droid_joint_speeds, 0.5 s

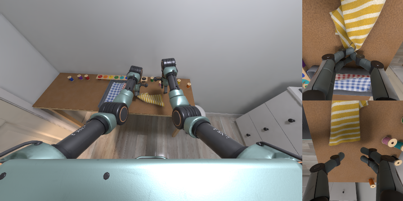R joints 44 -16 58 -13 -100 5, 628 -101 108, 4 -1 -100, 100 6 4, 39, tips 0 -29 145, 12 27 146, -12 27 146. L joints 47 -14 41 -16 -89 7, 631 117 48, 1 10 -99, -100 7 0, 0, tips 0 3 142, 12 -5 145, -12 -5 145. Torso joints 741. Base. Head 0 56. Camera 126 0 710, 56 0 -83, 0 -100 0

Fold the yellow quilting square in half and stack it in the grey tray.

[0.23, -0.03, -0.53, 0.07, 0.21, 0.11, 0.69, 0.000, 0.000, 0.000, 0.000, 0.000, 0.000, 0.000, 0.000, 0.000, 0.00, 0.00, 0.01, 0.00, 0.00, 0.00, 1.00, 0.000, 0.000, 0.000, 0.000, 0.000, 0.000, 0.000, 0.000, 0.000, 0.000, 0.000, 0.000, 0.000, 0.00, 0.00]
